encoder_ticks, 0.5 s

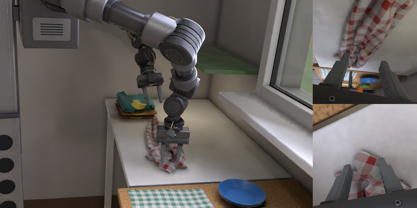R joints 74 43 -124 96 -46 -16 70, 427 -343 788, 0 0 -100, -95 33 0, 44. L joints 74 22 -111 92 -29 -3 56, 497 9 885, 4 -59 -80, 99 -9 12, 50. Torso joints 847. Base. Camera -91 -1375 1386, 38 87 -32, 93 -37 8
2887,2533,642,3143,1520,1867,2843,44,2889,2298,787,3100,1722,2010,2685,50,847,0,0,2048

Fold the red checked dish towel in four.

2829,2511,657,3070,1554,1870,2784,44,2897,2244,783,3084,1683,1976,2723,50,847,0,0,2048
